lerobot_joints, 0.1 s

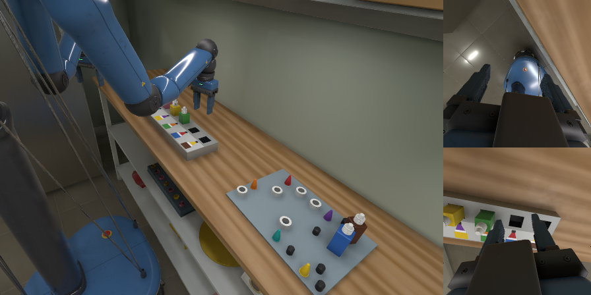R joints -22 21 90 0 -111 1, 521 -39 128, 0 1 -100, 36 -93 -1, 52. L joints 58 -12 127 0 -113 -17, 227 449 116, 3 4 -100, 66 -75 -1, 94. Torso joints 784. Base. Camera 10 -745 555, 55 61 -57, 78 -61 10
{"right_j1.pos": -21.6, "right_j2.pos": 20.9, "right_j3.pos": 89.9, "right_j4.pos": 0.4, "right_j5.pos": -110.8, "right_j6.pos": 0.7, "right_grip.pos": 55, "left_j1.pos": 58.0, "left_j2.pos": -11.6, "left_j3.pos": 127.1, "left_j4.pos": 0.2, "left_j5.pos": -113.1, "left_j6.pos": -16.9, "left_grip.pos": 100, "t1.pos": 783.9, "forward.pos": 0.0, "left.pos": 0.0, "turn_left.pos": 0.0}

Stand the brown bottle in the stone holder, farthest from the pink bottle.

{"right_j1.pos": -16.1, "right_j2.pos": 19.6, "right_j3.pos": 89.8, "right_j4.pos": -0.1, "right_j5.pos": -109.5, "right_j6.pos": -10.1, "right_grip.pos": 55, "left_j1.pos": 58.0, "left_j2.pos": -11.5, "left_j3.pos": 127.1, "left_j4.pos": 0.2, "left_j5.pos": -113.1, "left_j6.pos": -16.9, "left_grip.pos": 100, "t1.pos": 783.9, "forward.pos": 0.0, "left.pos": -0.1, "turn_left.pos": 0.0}
